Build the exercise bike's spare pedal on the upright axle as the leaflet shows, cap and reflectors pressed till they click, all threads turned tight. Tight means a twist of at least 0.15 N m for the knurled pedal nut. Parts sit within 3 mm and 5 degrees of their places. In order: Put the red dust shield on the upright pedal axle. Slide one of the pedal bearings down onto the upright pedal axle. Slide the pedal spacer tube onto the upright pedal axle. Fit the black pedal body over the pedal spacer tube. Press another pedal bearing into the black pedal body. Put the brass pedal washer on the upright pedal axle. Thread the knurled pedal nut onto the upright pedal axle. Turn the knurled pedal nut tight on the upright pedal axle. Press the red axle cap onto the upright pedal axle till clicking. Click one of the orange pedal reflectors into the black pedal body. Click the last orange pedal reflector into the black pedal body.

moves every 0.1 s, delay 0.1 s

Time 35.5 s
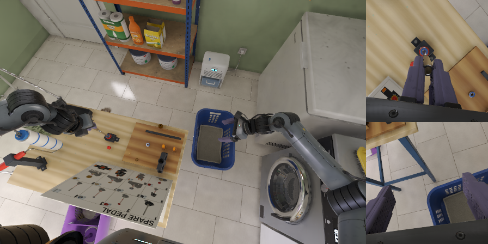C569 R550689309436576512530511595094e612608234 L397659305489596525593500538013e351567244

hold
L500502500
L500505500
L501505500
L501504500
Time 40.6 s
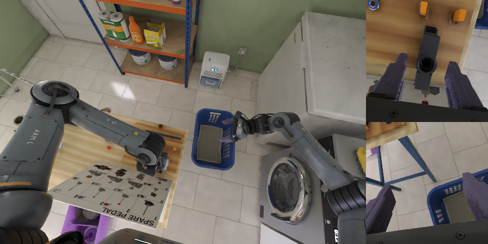C569 R550689309436576512530511595094e612608234 L473686271504598517597501476054e413591298

hold
hold
L501505500
L501512500500501500500
L500516500
L499516500
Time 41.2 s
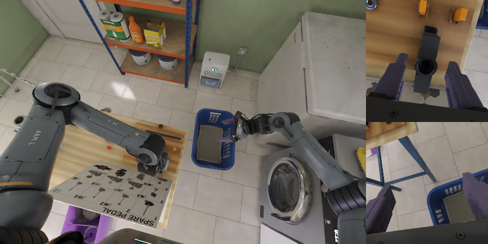C569 R550689309436576512530511595094e612608234 L473689271504598517597501475054e412593297

L499513500
L500510500
L500505500
hold
hold
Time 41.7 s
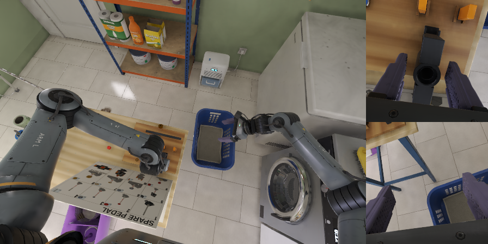C569 R550689309436576512530511595094e612608234 L473694271504598517597501475054e411596296

L500500500499500499470
hold
L500500500500500500500
hold
hold
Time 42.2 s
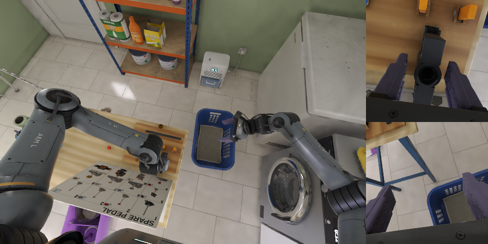C569 R550689309436576512530511595094e612608234 L473694271505599517597500475039e411596296

hold
hold
L500500500500500500492
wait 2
L499488501
L497475502500501500500
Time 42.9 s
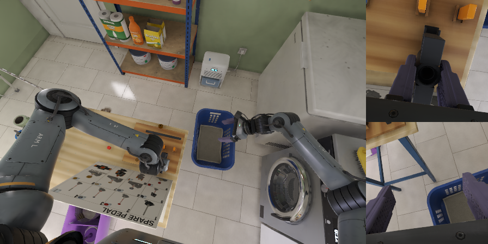C569 R550689309436576512530511595094e612608234 L473692271505599516597499475032e410595296

L491470505500504500500
L486471507500507500500
L480476509500512501500
L476481511500516501500
L473484513500518500500
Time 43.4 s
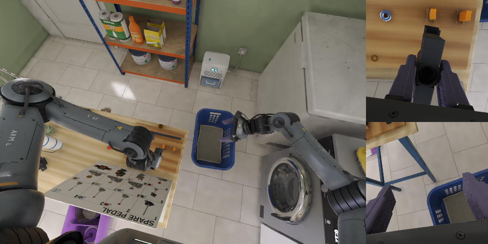C569 R550689309436576512530511595094e612608234 L464678275507599515591500458032e396583294

L470485514500518499500e448477473
L469486514500518500500
L469487514500518500500
L470486514500519500500
L469486514500519500500
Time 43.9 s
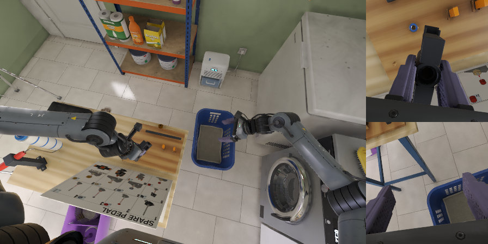C569 R550688309436576512530511595094e612608234 L447670283512599512570500429032e370572276

L469486514500518500500
L469487514500518500500
L469487514500519500500
L469486514500519500500
L469486514500518500500
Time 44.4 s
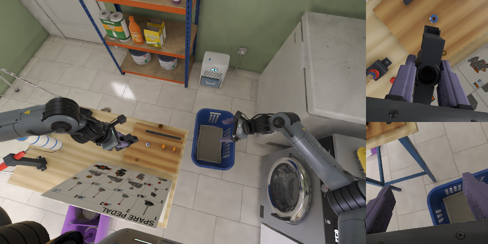C569 R550689309436576512530511595094e612608234 L429662291516598506541499409032e356568257

L469486514501518500500
L469487514501519500500
L469486514500519501500
L469486514500518501500
L469487515500518500500
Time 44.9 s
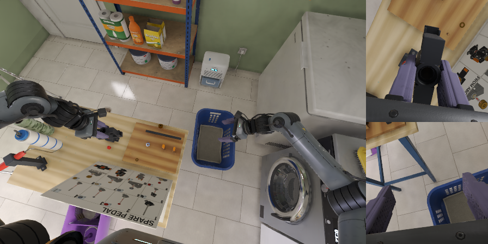C569 R550688309436576512530511595094e612608234 L412654299518598501507500400032e352567246

L470488514500518500500
L472491512500517501500
L477501510500514501500
L483511507500510500500
L491515504500505500500
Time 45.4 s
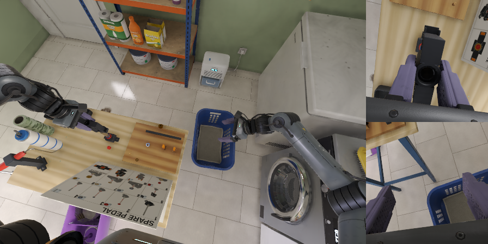C569 R550689309436576512530511595094e612608234 L398653305517598496478500402032e352567246

L497513501
L500507501
L500502500
hold
hold
L500507500
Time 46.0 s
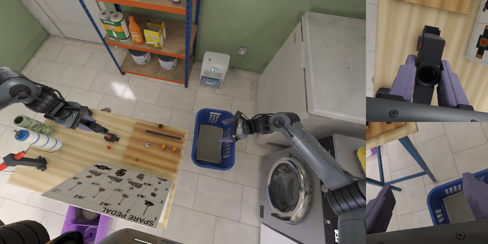C569 R550689309436576512530511595094e612608234 L397657305517598496477500403032e352567247

L500514500
L499518500
L500519500
L500515500
L500511500500500501500
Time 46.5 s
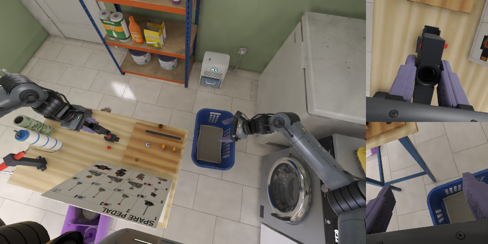C569 R550689309436576512530511595094e612608234 L397665305517598496477500403032e353568249

L500508500
L500505500
L500502500
hold
hold
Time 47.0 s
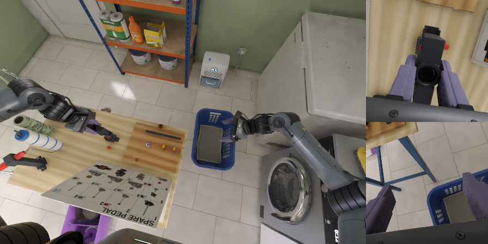C569 R550689309436576512530511595094e612608234 L397669305516599496477499403032e353569250

L500507500
L500516500
L500523500e503501509
L500525500e504500510
L500522501
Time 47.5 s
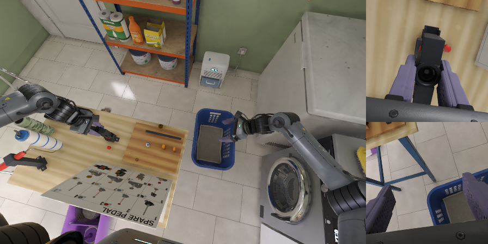C569 R550689309436576512530511595094e612608234 L397678305516599496477499403032e355569254

L499518500
L499513499
L500508500501500500512
hold
hold
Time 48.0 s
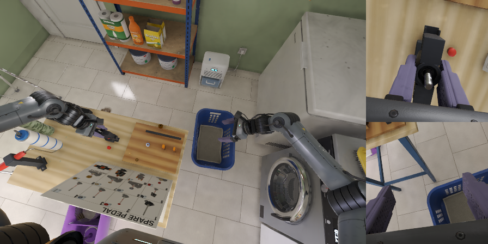C569 R550689309436576512530511595094e612608234 L397685305516599496477500403034e356571257

hold
hold
hold
L500489499
L501477499
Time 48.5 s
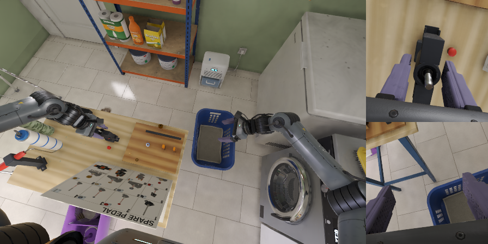C569 R550689309436576512530511595094e612608234 L397683305516599496477500403044e356570256

L505470500
L510470499499499500500
L513478498500495499500
L514489498500491499500
L513496498500487499500
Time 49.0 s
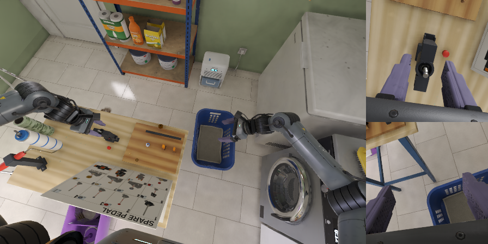C569 R550689309436576512530511595094e612608234 L402670304517599498485500401044e354568251

L514500499501484499500
L515504498501483499500
L517506498501483498500
L518509498500483498500
L519511497500483499497
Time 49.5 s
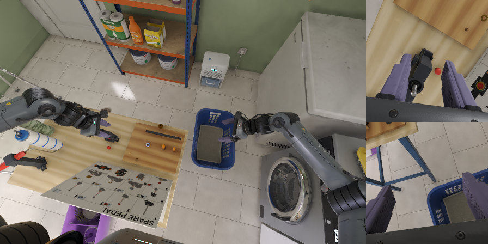C569 R550689309436576512530511595094e612608234 L411672303519598505517501401044e354569252

L520513497501483499500
L521514497501483498500
L520514497501483498500
L520514498501483499500
L521515497501483499500e509503518
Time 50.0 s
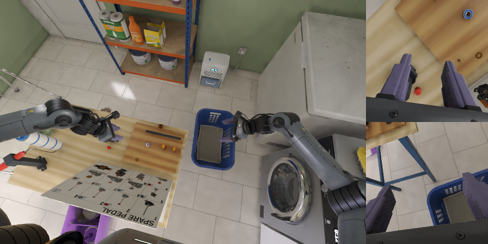C569 R550689309436576512530511595094e612608234 L423680302519597513548502413044e357572258

L521515497501483499500
L520514498501483499500
L520514497501483498500
L520514497501483498500
L520514497501483499500
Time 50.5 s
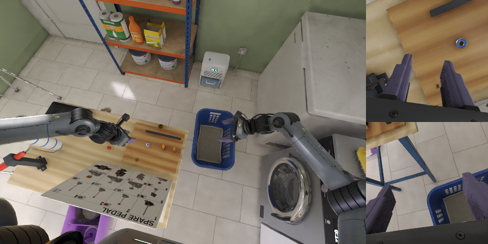C569 R550689309436576512530511595094e612608234 L434688300516597520575502433041e364577269

L520514498501483499500
L521514498501483499497
L520514497501483499500
L520515496501483499500
L519515497501483499500
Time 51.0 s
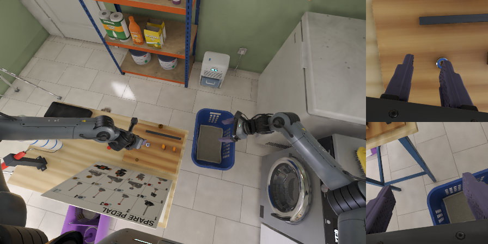C569 R550689309436576512530511595094e612608234 L446696299510596526592501462038e375586279

L517515498501484498500
L511514498501490499500
L504512499
L501506500
hold
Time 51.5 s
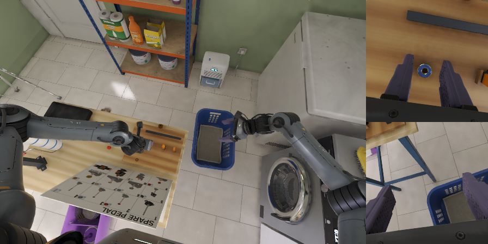C569 R550689309436576512530511595094e612608234 L451703298507596528597500476038e382592282

L500500500
hold
L500501499
L500504499
L499508500
L500508500e504501503
L500506500
